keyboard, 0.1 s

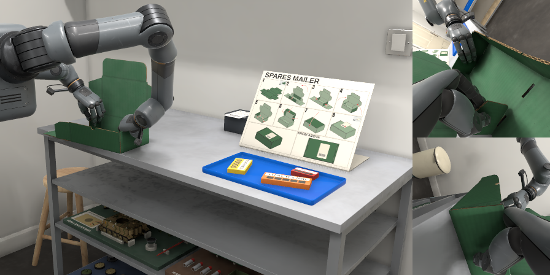R -244 475 1615, 16 73 67, -90 -18 40, 5, tips 14 34 123, 24 55 123, 6 56 124, -13 56 121. L -418 450 1754, 19 95 25, -82 2 58, 0, tips 17 -35 123, 24 -49 123, 6 -47 124, -12 -45 119. Base. Camera 1307, 1 28 96, 100 -2 0

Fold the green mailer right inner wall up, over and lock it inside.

R> x5 middle 0 1 0 L> thumb 0 3 2 index 0 -2 2
